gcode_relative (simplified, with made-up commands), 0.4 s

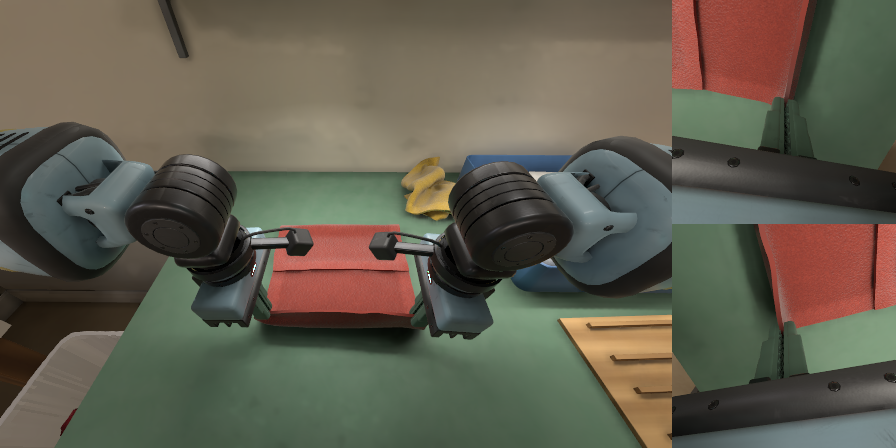R 388 -121 66, 5 9 -99, 100 -4 4, 3. L 399 110 64, 3 -10 -99, -100 5 -4, 3. Base. Head 0 45. Camera 224 0 418, 71 0 -71, 0 -100 0

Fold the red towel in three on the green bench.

T1 G91 G1 X25.4 Y-1.3 Z26.7 A0.5 B1.6 C-1.1 S1.4
T2 G91 G1 X25.1 Y0.6 Z25.5 A-0.1 B1.1 C0.5 S3.9
